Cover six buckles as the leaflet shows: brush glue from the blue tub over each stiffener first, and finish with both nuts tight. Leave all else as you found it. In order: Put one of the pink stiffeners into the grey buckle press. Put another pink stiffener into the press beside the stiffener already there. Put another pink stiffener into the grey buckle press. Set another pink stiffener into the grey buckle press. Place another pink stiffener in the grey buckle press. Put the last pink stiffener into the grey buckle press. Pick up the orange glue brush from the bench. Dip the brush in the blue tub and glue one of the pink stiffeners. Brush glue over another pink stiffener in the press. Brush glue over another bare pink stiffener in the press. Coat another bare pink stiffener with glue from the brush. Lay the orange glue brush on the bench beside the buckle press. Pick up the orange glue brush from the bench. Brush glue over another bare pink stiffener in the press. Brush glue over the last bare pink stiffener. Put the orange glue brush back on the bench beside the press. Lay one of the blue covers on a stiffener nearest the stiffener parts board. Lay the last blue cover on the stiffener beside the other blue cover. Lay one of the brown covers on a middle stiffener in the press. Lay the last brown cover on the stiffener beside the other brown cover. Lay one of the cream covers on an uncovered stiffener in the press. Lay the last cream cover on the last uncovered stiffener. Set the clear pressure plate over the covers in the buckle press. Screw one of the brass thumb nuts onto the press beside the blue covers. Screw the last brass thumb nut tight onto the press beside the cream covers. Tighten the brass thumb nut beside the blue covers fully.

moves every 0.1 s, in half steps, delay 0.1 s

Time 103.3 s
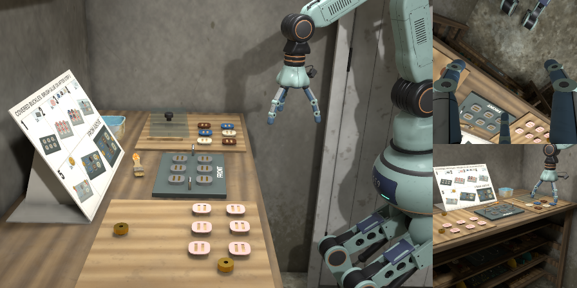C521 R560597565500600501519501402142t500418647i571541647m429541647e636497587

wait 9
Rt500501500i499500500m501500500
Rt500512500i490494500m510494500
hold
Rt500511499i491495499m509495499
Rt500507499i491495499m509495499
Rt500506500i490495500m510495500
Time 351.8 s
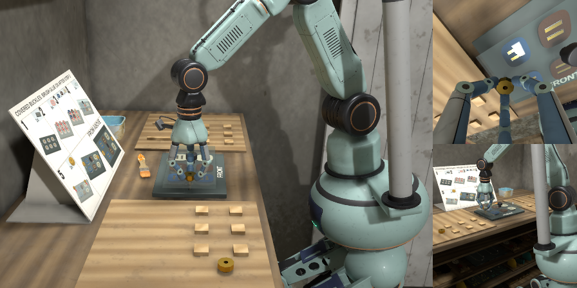C521 R489620509502600500586499550026t500479647i519511647m482510647e553504535

Ri482493491m516494493
R503496499500498500500t500505498i491496496m508497497
R501496498500496500500t500500499i500501500m499500500
R500496500500472500500t500498500i502501500m498501500
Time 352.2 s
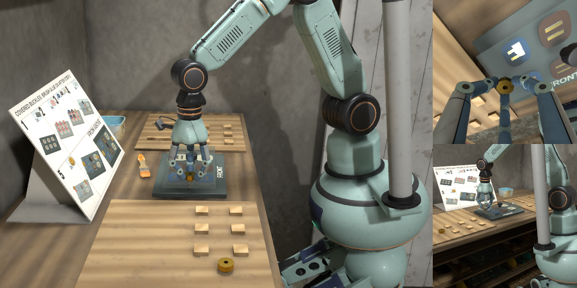C521 R490620509502600500586499551026t500479647i520510647m482510647e553504535

R500496500499428502500t500496500i503502500m496502500
R502498501497398501500t500495500i504502499m496503499
R502500501497388501500i503502500m496503499
R500502500497388501500i501501500m498502500
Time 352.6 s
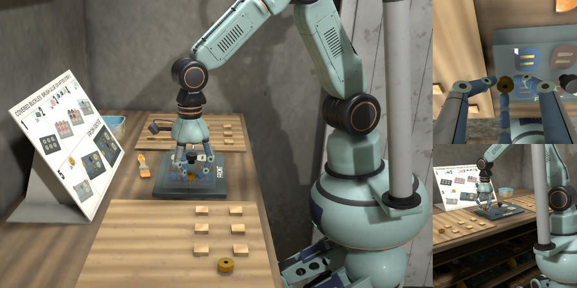C521 R490620509502600499545500589035t500475647i523513647m478512647e553504535

R500500500499386502500
R500500500499386502500
R500500500497388501500
R500500500497388501500m501500500
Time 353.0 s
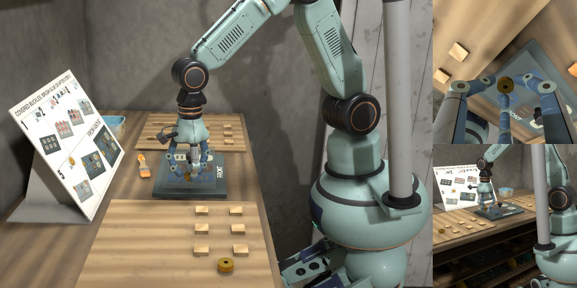C521 R490620509501600500462501593038t500473646i523513647m476514647e553504535

R500500500497388501500
R500500500499388502500
R498500499499388502500
R500500500497386501500
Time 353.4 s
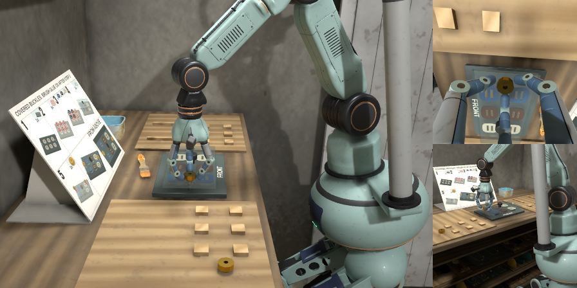C521 R490620509501600500406501533038t500473646i523513647m477514647e553504535

R500500500498388499500
R500500500499388502500
R500500500499388502500
R500500500497388501500
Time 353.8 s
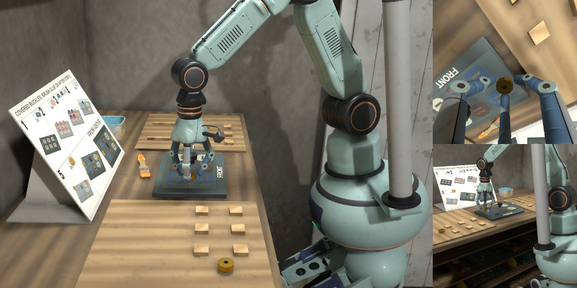C521 R490620509501600500413501451038t500473646i523513647m477514647e553504535

R500500500497388501500
R500500500499386502500
R500500500499388502500
R500500500499388502500
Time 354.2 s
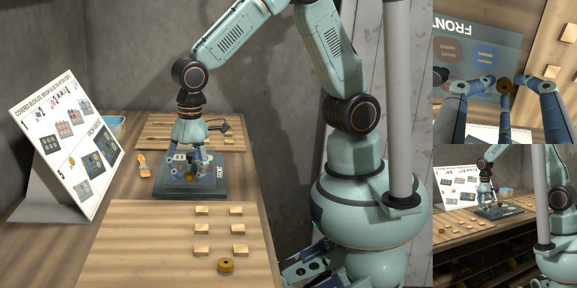C521 R490620509501600500480500402038t500473646i523513647m477514647e553504535

R500500500499388502500
R500500500497386501500
R500500500497386501500
R500500500499388502500
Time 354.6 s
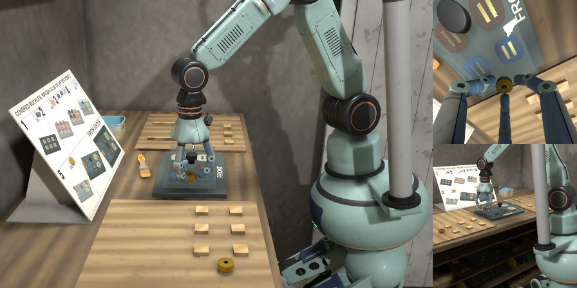C521 R490620509502600499560498420038t500473646i523513647m477514647e553504535

R500500500499388502500
R500500500499388502500
R500500500499388502500
R500500500499412502500
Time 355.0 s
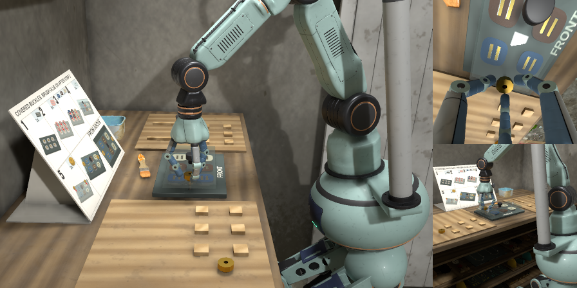C521 R490620509501600500600499493038t500473646i523513647m477514647e553504535

R500500500500458500500
hold
hold
hold
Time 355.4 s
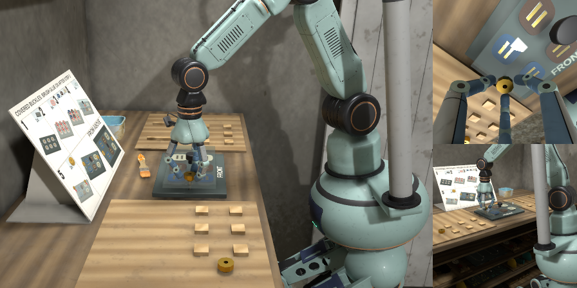C521 R490620509501600500598499522038t500473646i523513647m477514647e553504535

hold
R500502500
hold
hold
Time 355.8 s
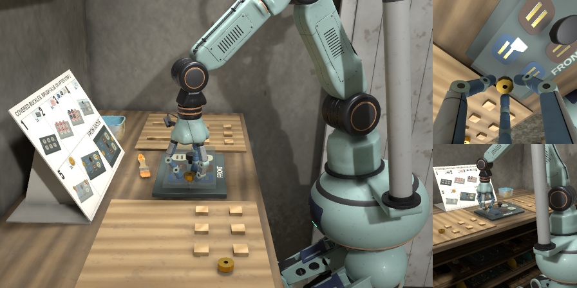C521 R490620509501600500598499522038t500473646i523513647m477514647e553504535

hold
Rt500505500i495497500m505497500
R499502502500504500500
R499502502500512500500t500505500i495497500m505497500
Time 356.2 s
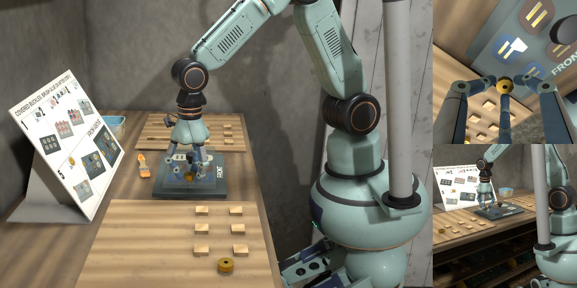C521 R490620509501600500598499521033t500476646i521512647m479513647e553504535

R500502500500526500500t500505500i495497500m505497500
R500502500500560500500t500502500i497499499m503498499
R500502500500592500500t500505498i492496496m508494496
R500502500501608498500t500509496i486494493m512491493
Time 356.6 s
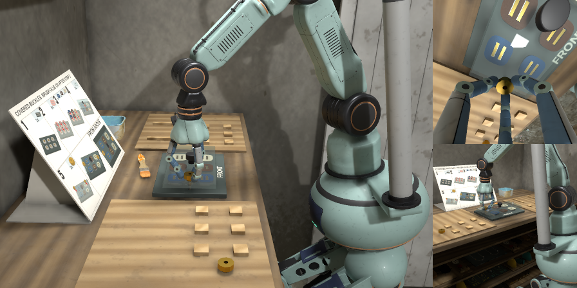C521 R490620510501600500599499488028t500478647i519510647m482512648e553504535

R500500500501610498500t500511495i485493492m514490492
R500500500503610499500
R500500500503610499500i486494493m513490493
R500500500501612498500
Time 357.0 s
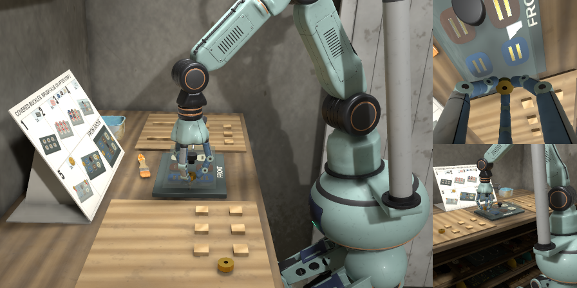C521 R490621509501600500558499419026t500479646i518510646m482511647e553504535

R500500500501612498500
R500500500503610499500
R500500500503610499500
R500500500502610501500
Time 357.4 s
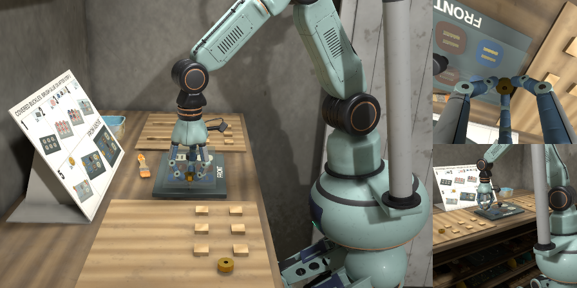C521 R490621509501600500478501402026t500479646i518510646m482511647e553504535

R500500500500612500500
R500498500501610498500
R499498502501610498500
R500500500501610498500
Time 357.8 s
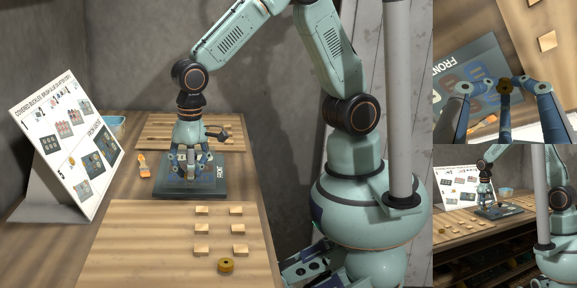C521 R489621509501600501413501450026t500479646i518510646m482511647e553504535

R500498500502612501500
R500498500503612499500
R500500500501612498500m512489493
R500498500500610500500
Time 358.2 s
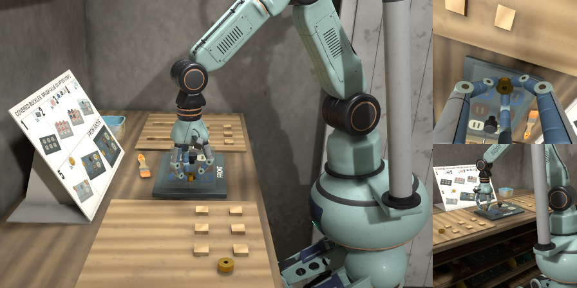C521 R489621510502600501405501532026t500479646i518510646m482511647e553504535

R500498500502610501500
R500498500503610499500
R500498500501610498500
R500498500500612500500
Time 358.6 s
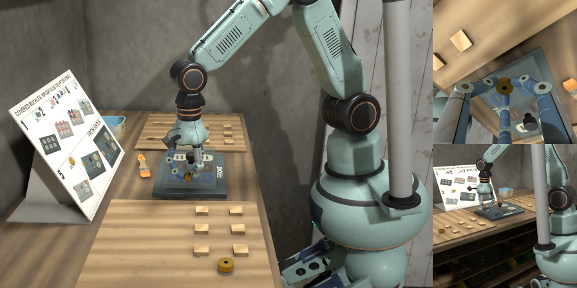C521 R489621510502600501460500592026t500479646i517510646m482511647e552504535

R501498498502610501500i487494495
R501498498502610501500
R500498500503610499500
R500498500501612498500
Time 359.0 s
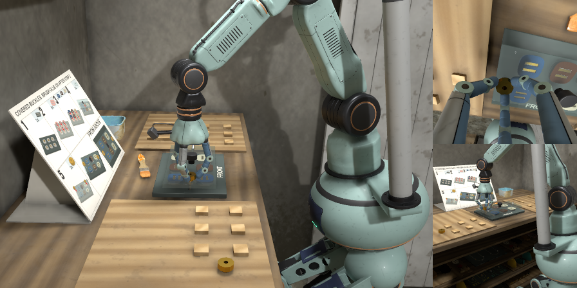C521 R489621510502600500541499591026t500479646i517510647m482511647e553504535

R501498498500604500500
R501498498500564500500
R501498498500522500500
hold
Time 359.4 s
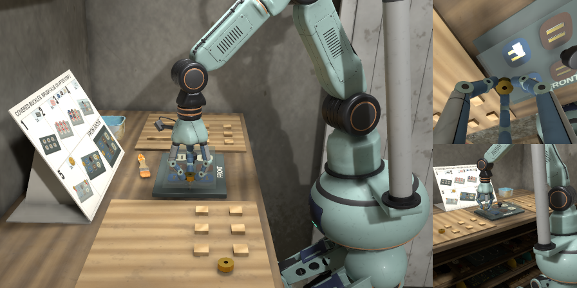C521 R490621510502600499585499553026t500479646i517510647m482511647e553504535

hold
R498498499500498500500t500508497i490495496m510492495
R498498499500488500500t500503499i497498499m504497499
R501498498500448500500t500499500i501500500m499500500
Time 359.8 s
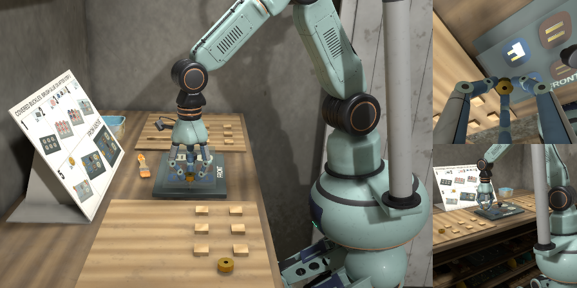C521 R489621510501600499585499553026t500479646i517511647m481511647e553504535

R501500498499408502500t500497500i503501500m498502500
R500500500497392501500t500495500i504502500m496503500
R500500500497388501500
R500500500499388502500t500498500m497501500
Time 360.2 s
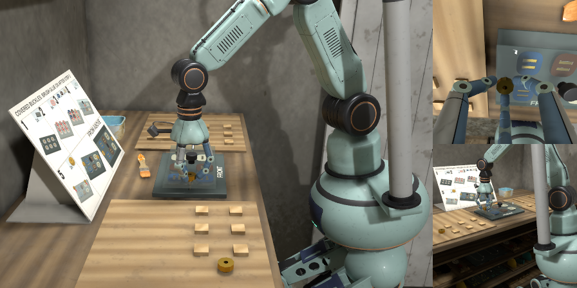C521 R489621510501600499534500594034t500475647i521513647m478513647e553504535

R500500500499388502500i502501500
R500500500499388502500m500500499
R500500500497388501500
R500500500497388501500
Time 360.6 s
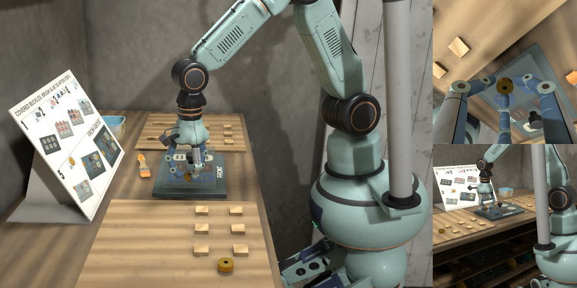C521 R489621509501600500451501587037t500474647i523514647m477513647e553504535

R500500500499390502500i500500499
R500500500499388502500
R500500500499386502500
R500500500499388502500
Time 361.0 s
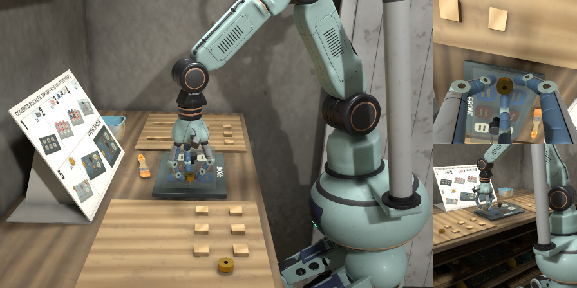C521 R489621509501600499402501522037t500474647i523514646m477513646e553504535

R500500500498388499500
R500500500498388499500
R500500500499388502500
R500500500499388502500
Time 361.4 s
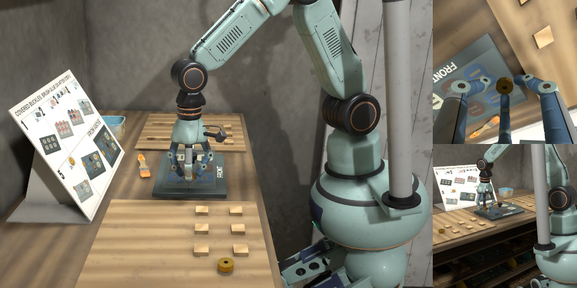C521 R489621509502600499419501441037t500474647i523514646m477513646e553504535

R500500500499388502500
R500500500497388501500
R500500500497388501500
R500500500499388502500
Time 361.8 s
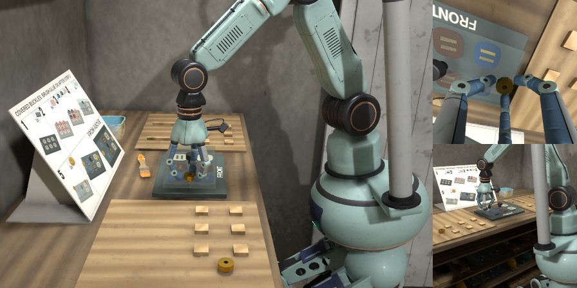C521 R490621509502600499490499400037t500474647i523514646m477513646e553504535

R500500500499388502500
R500500500499388502500
R500500500499388502500
R500500500497390501500
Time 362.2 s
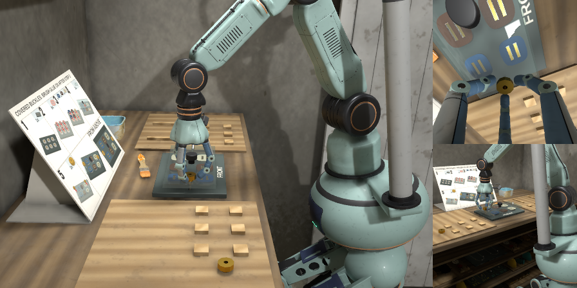C521 R489621510502600500569499427037t500474647i523514646m477513646e553504535

R500500500497388501500
R500500500499388502500
R500500500499396502500
R500500500499434502500
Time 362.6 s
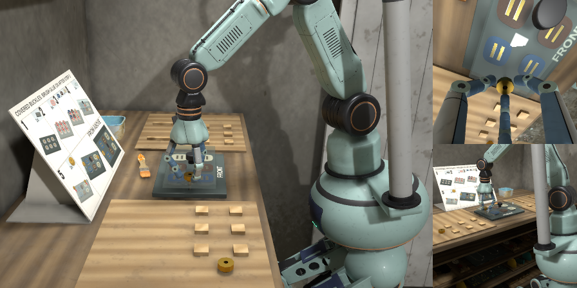C521 R489621509502600500600498502037t500474647i523514646m477513646e553504535

hold
hold
hold
Rt500505500i497498500m504498500
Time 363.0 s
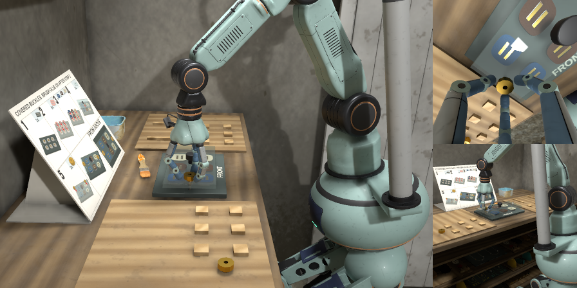C521 R489621509501600500598499521037t500474647i523514646m477513646e553504535

R500500500500504500500
R500502500500512500500t500505500i497498500m504498500
R502502501501526498500t500505500i496498500m504497500
R502502501501560498500t500500499i496498500m500499500
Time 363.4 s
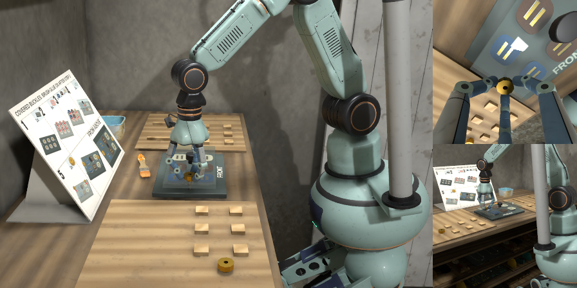C521 R489621509501600500599499514030t500478647i520512646m480512647e553504535

R500500500500592500500t500500499i496498500
R500500500500606500500t500505498i497498498m504497498
R500500500501610498500t500510497i492496496m510494495
R501500498501612498500t500513495i486495493m515491492
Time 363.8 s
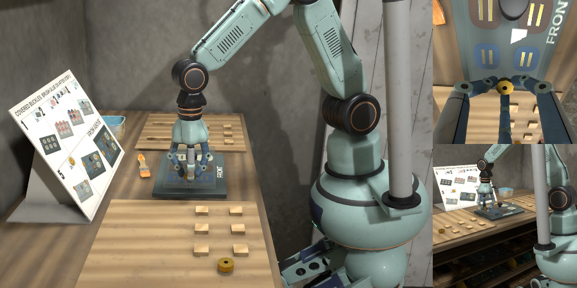C521 R490621510501600499586499449028t500479646i519510647m481511647e553504535

R501500498501610498500
R501500498501612498500i485495493m514491493
R501500498501612498500
R501498498503610499500
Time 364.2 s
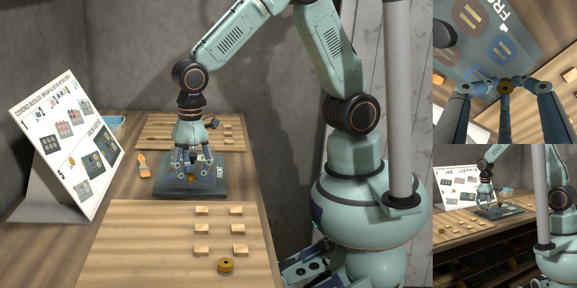C521 R490621510501600499519499402026t500480646i519509646m482511646e553504535

R501498498503610499500
R501500498501610498500
R500500500501612498500
R498498499501612498500
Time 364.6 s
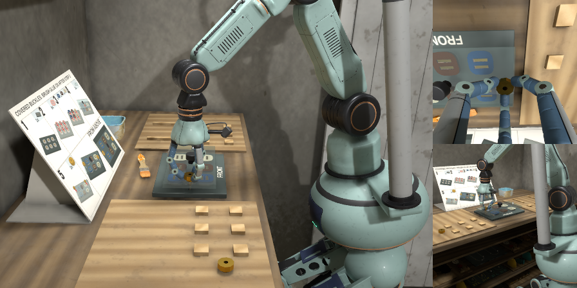C521 R490621510501600500440500420026t500480646i518510646m481511646e553504535

R498498499500610500500
R500498500500610500500t500511496i485496494m514492494
R500498500501612498500
R498498499503610499500
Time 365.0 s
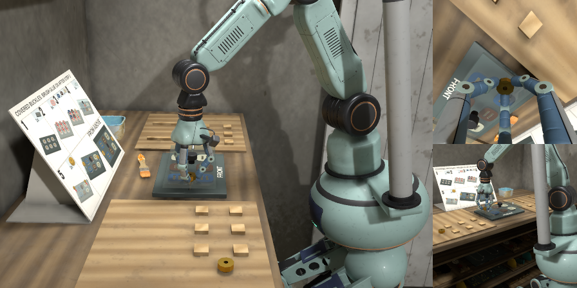C521 R490621509501600500400501491026t500480646i518510646m481511646e553504535

R498500499503610499500
R499500502500610500500
R499498502500612500500
R499498502501610498500
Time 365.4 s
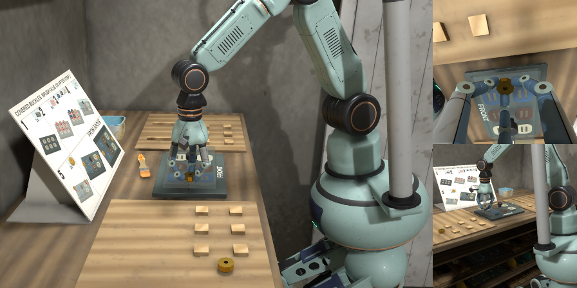C521 R490621509501600500427501568026t500480647i518510646m481511646e553504535

R499500502501610498500
R502500501503612499500
R502498501503610499500
R502498501501610498500
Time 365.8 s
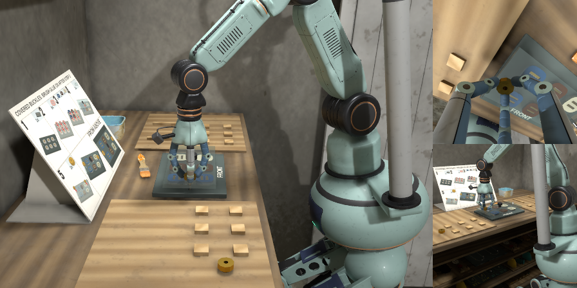C521 R489621509501600500501500600026t500480647i518510646m481511646e553504535

R502500501501612498500
R502500501503610499500i484496493m515492493
R502498501503604499500
R502498501500566500500
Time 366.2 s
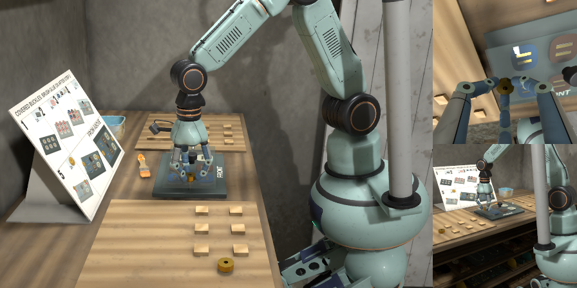C521 R489621509502600500574499567026t500480647i518511646m481511647e552504535

R502498501500522500500
hold
hold
Rt500507497i488497495m512494495
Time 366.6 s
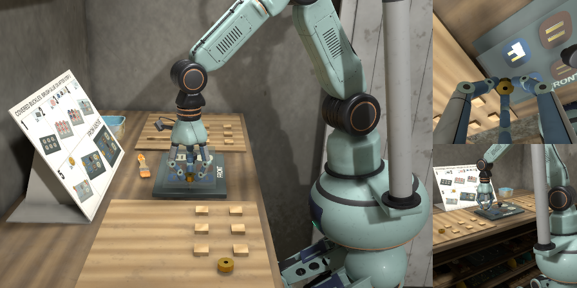C521 R489621510502600500586499551026t500480647i518511646m481511647e553504535

Rt500503499i496499498m504498498
Rt500499500i501501500m499501500
Rt500497500i503502500m497502500
R503500499t500495500i504503500m496502500
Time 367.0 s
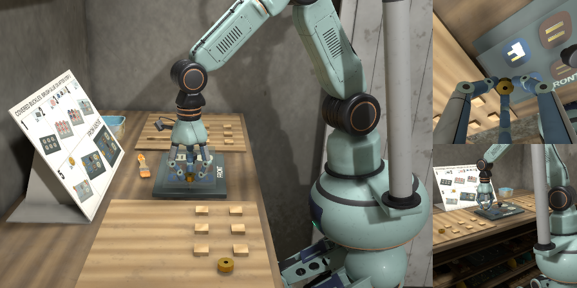C521 R489621510502600500586499551029t500479647i520511647m480512647e553504535

Rt500493500i506504500m495503500
Ri503502500m497502500
Rt500497500
R500496500
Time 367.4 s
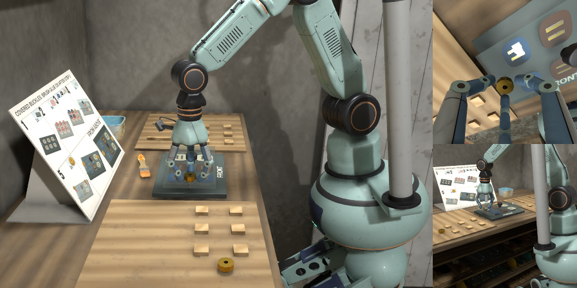C521 R490621509502600500586499552040t500472647i524514647m476514647e553504535

R500480500500492500500
R501466498500480500500
R506466483500462500500
R509472467500444500500
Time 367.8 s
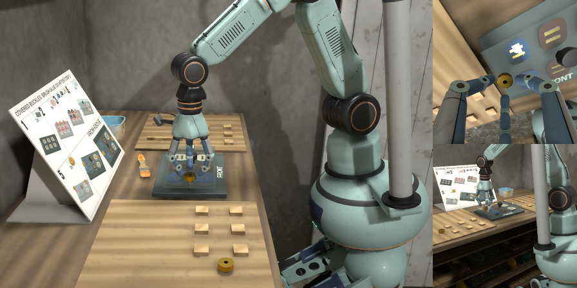C521 R490616509502600500580499560041t500472647i524514647m476514647e555503536

R512484457500432500500
R511494454499430502500
R513500451500430500500
R516500443500426500500
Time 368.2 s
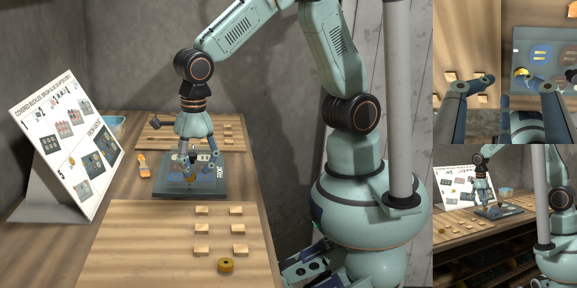C521 R492613499501600501540499591041t500472647i524514647m476514647e557502534

R515500441498426499500
R515500441497428501500
R515500441497430501500
R515500441500428500500
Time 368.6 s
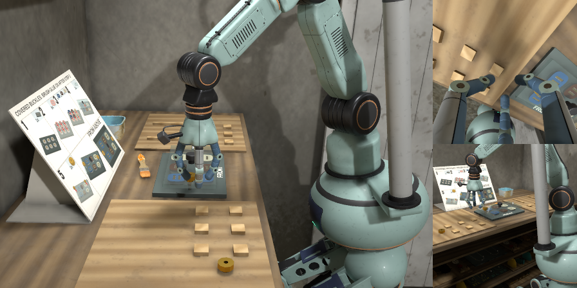C521 R496613486500600501486499599041t500472647i524514647m476514647e556503530

R515500441500428500500
R515500441498428499500
R517500442498428499500
R517500442497428501500
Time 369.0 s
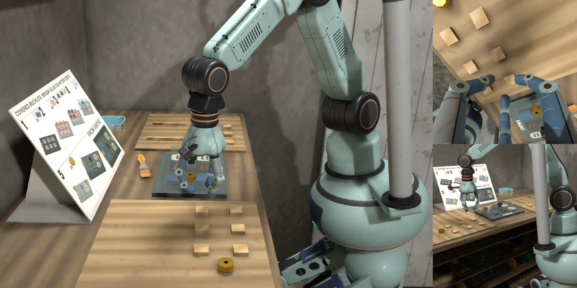C521 R499613473500600501436499577041t500472647i524514647m476514647e555505524

R515500441497428501500
R514500443498428499500
R515500441498428499500
R515500441498428499500
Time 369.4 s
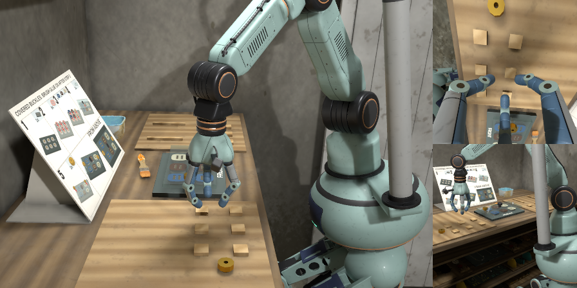C521 R503613460500600500405500532041t500472647i524514647m476514647e554507518

R515500441500428500500
R515500441499428502500
R516502443498428499500
R514500447498428499500
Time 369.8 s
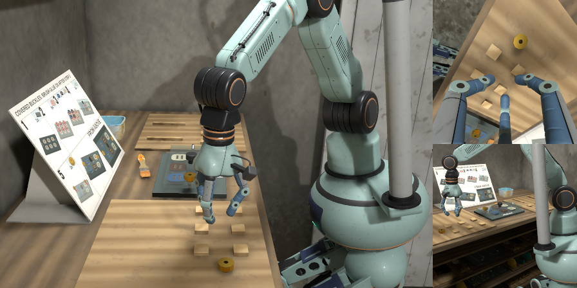C521 R506613447499600500403500477041t500472647i524514647m476514647e553510511

R511502454498428499500
R510504460498428499500
R508504464500430500500
R508510466500438500500
